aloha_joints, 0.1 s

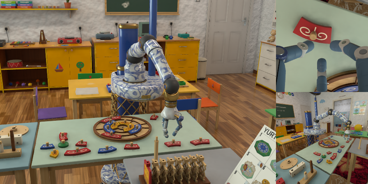R joints 0 63 10 66 -11 54 115, 628 54 808, -1 0 -100, -24 -97 0, 32, tips 0 -24 146, 21 12 146, -21 12 146. Torso joints 531. Base. Camera 1965 -417 1480, -93 21 -31, 22 98 1
[0.004, 1.097, 0.180, 1.149, -0.200, 0.937, 2.014, 0.23, 0.000, -0.024, 0.146, 0.021, 0.012, 0.146, -0.021, 0.012, 0.146, 0.531, 0.000, 0.000, 0.000]

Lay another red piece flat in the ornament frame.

[-0.048, 1.135, 0.147, 1.077, -0.161, 0.963, 2.158, 0.23, 0.000, -0.023, 0.146, 0.020, 0.012, 0.146, -0.021, 0.012, 0.146, 0.531, 0.000, 0.000, 0.000]
